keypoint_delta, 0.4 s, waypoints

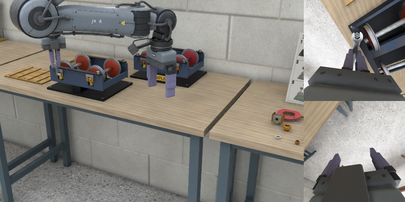R 26 428 1118, 0 100 0, 51 0 -86, 94. L -417 504 1603, -1 100 0, 93 1 36, 13. Base. Camera 638, 0 39 92, 100 0 0

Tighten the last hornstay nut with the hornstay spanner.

R500500500 L498503500497499500510500506 B500500500
